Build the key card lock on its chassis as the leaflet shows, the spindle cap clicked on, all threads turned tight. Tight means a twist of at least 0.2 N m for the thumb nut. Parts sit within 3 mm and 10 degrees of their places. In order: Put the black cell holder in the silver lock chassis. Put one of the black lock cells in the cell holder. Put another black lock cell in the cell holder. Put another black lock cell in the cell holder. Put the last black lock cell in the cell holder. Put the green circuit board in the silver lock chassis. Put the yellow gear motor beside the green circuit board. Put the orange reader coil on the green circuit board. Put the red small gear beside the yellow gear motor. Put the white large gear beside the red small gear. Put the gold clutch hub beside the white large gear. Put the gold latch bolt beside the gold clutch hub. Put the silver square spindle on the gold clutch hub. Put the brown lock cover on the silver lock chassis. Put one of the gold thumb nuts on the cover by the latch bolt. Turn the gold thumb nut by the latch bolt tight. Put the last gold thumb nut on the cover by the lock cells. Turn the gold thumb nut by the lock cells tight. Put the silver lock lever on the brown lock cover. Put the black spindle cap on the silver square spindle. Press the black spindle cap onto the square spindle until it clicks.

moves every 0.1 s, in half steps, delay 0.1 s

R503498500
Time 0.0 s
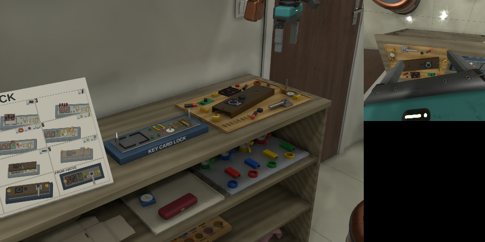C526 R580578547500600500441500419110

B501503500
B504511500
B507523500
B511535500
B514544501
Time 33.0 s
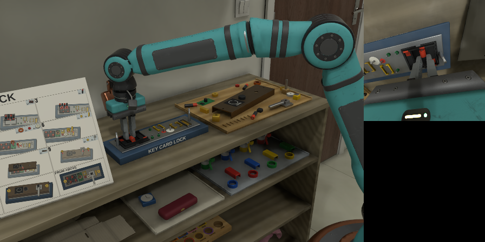C526 R453636508500600500419500441013

R503514500
R503514500
R503512500
hold
R503504500
R503500500
R503498500
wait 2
R503498500500500500510
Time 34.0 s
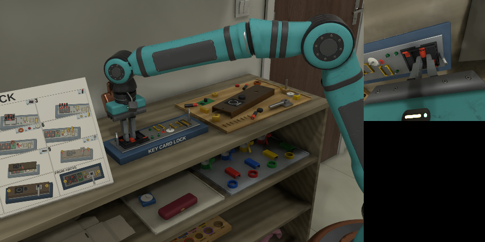C526 R453637508500600500419500441013

R502498501500500500509
hold
hold
R503492500
R503484500
R503462500
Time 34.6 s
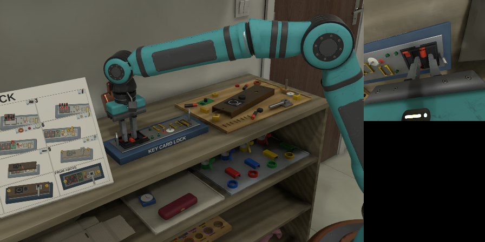C526 R453637508500600500419500441022

R504438501
R504426501
R504434501
R513454507500498500500
R528474513500496500500
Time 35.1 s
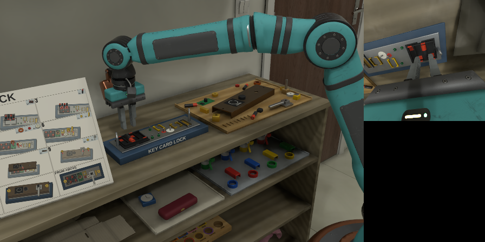C526 R453625508500600500419500441022

R557486527500492500538
R590494539500488500500
R618496553500484500500
R635496559500482500500
R642496564500482500500
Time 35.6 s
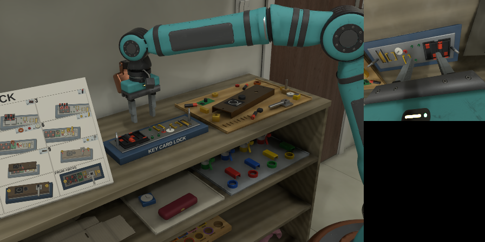C526 R467622515500600500423500436060

R645498566500480500500
R646498567500480500500
R647498566500480500500
R645496565501480499500
R646496564502480499500
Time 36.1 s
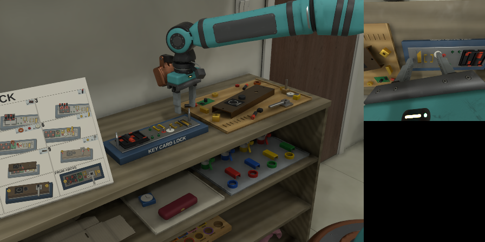C526 R500622530499600500434499424060

R645496565502480499500
R648498566500480500500
R647500565502480499500
R644502565502482499500
R634510561502482499500
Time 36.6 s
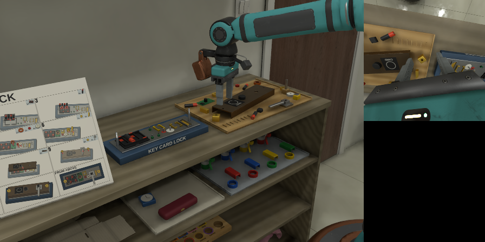C526 R534622545499600499448499415060

R616522553501484497500
R590536540501488497500
R558542527502492499500
R534544515
R514542507
